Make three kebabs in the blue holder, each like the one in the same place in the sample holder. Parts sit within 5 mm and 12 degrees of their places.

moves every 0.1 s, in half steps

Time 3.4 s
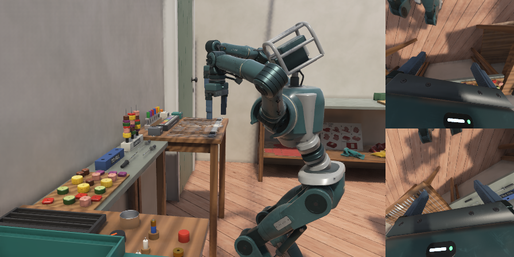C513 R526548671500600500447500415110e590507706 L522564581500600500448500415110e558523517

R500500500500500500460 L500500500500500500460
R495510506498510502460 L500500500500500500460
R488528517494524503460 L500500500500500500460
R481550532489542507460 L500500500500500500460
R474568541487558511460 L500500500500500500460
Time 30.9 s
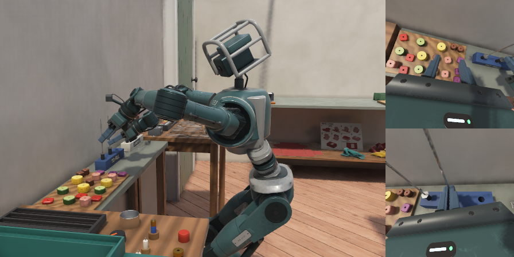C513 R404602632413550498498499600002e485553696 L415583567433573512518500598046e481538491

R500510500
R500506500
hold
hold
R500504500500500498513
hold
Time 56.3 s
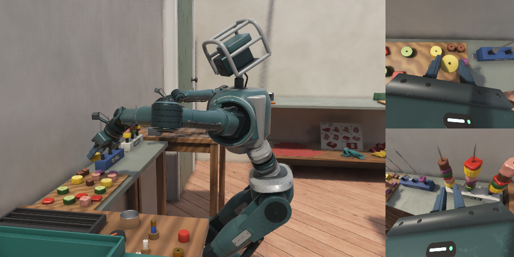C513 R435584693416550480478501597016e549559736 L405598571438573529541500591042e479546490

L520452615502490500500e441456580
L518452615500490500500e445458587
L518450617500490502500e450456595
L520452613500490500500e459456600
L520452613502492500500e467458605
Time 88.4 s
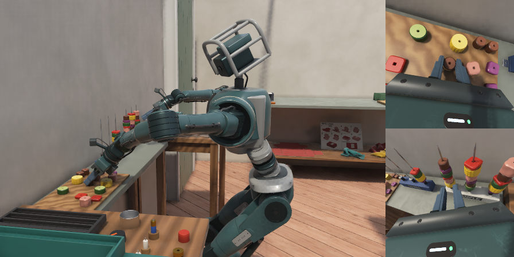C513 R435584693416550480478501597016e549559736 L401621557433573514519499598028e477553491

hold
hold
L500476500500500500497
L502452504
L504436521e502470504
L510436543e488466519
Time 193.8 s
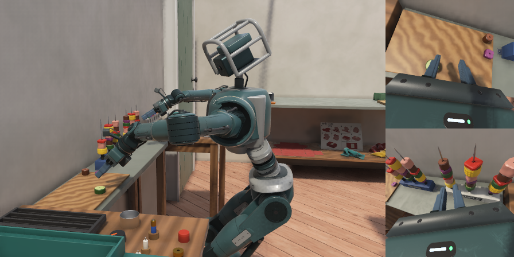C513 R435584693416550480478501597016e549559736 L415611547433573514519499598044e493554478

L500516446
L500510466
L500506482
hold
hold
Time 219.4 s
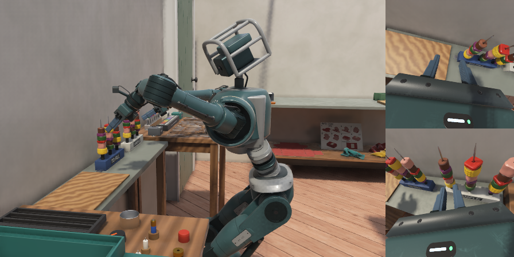C513 R435584693416550480478501597016e549559736 L418577583433573515519498598048e473530504

L503494456
L501496474
hold
L500498498
hold
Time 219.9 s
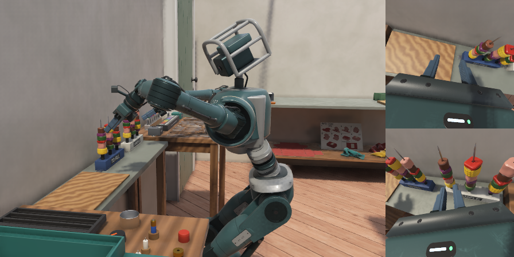C513 R435584693416550480478501597016e549559736 L418576579433573514519499598048e477532499

hold
hold
hold
hold
hold
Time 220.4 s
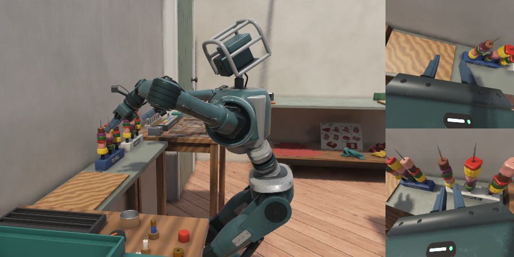C513 R435584693416550480478501597016e549559736 L418576579433573514519499598048e477532499

hold
hold
hold
hold
hold
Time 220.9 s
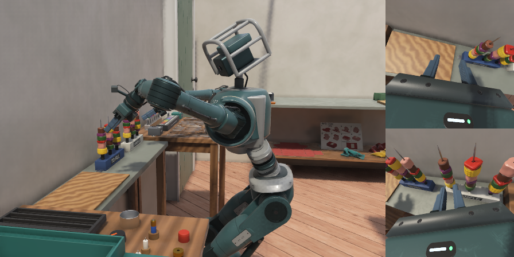C513 R435584693416550480478501597016e549559736 L418576579433573514519499598048e477532499

done
